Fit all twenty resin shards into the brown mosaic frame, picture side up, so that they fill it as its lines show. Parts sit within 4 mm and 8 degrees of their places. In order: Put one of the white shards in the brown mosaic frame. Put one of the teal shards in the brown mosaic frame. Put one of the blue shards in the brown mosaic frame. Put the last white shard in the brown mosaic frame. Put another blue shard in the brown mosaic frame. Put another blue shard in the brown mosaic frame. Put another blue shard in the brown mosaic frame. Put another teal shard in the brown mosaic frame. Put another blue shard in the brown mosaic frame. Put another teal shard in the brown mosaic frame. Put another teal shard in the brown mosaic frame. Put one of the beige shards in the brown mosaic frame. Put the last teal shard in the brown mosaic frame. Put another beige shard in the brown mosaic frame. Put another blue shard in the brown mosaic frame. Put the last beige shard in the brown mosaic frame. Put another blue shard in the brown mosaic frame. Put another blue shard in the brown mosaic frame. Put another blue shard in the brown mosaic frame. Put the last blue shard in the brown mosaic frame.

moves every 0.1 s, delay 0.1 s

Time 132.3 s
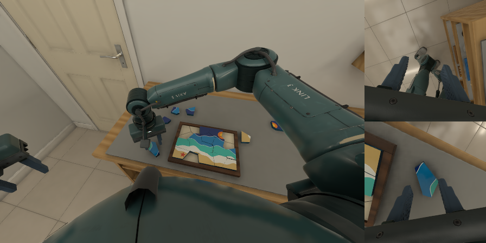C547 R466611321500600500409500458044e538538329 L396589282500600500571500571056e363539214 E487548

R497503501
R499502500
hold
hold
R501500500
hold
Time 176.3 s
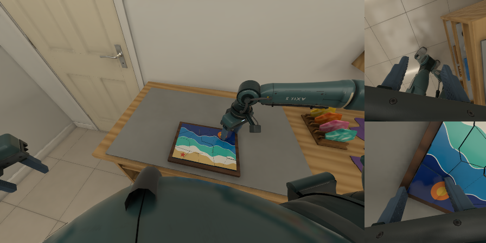C547 R547612336500600501413500452064e611538301 L396589282500600500571500571056e363539214 E487548

R500500501
hold
R500500500
R500500499500500500510
R500500500500500500504
R500500500
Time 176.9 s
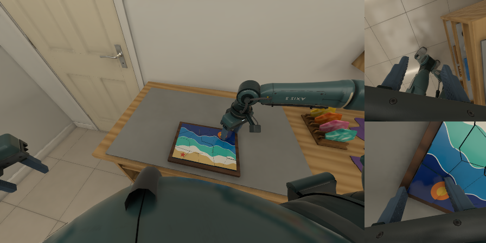C547 R547613336500600501413500452069e611538302 L396589282500600500571500571056e363539214 E487548

hold
R500499500
R500495500
R501489500
R504481497
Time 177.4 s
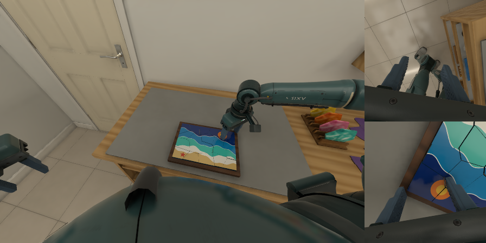C547 R547611336500600501413500452068e611538301 L396589282500600500571500571056e363539214 E487548

R507476494500501500500
R514480488499503500500
R521485483499505499500
R525480479500505500500
R525473479500505500500
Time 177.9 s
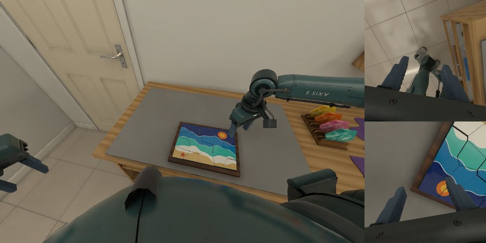C547 R555600330500600500410500456068e619537288 L396589282500600500571500571056e363539214 E487548

R521474482499504500500
R516480486499503500500
R511487491500503499500
R507492495
R503496498
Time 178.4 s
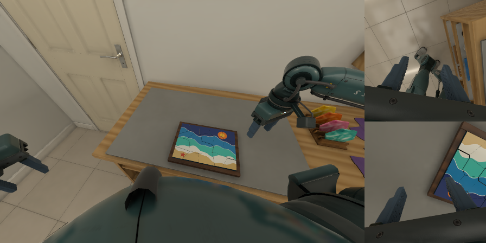C547 R564590322500600501407500462068e624538278 L396589282500600500571500571056e363539214 E487548

R501499499499500500500
R500500500
hold
hold
hold
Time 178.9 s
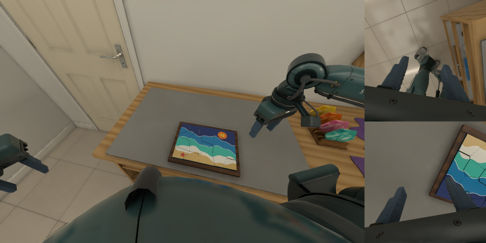C547 R564589322500600500407500462068e624538277 L396589282500600500571500571056e363539214 E487548

hold
hold
hold
hold
hold
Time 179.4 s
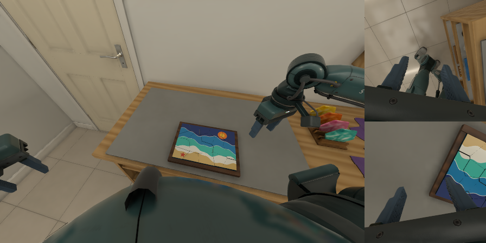C547 R564589322500600500407500462068e624538277 L396589282500600500571500571056e363539214 E487548

hold
hold
hold
hold
hold
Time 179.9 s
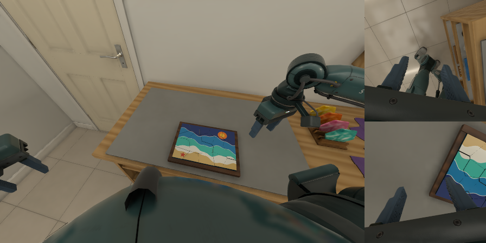C547 R564589322500600500407500462068e624538277 L396589282500600500571500571056e363539214 E487548

done
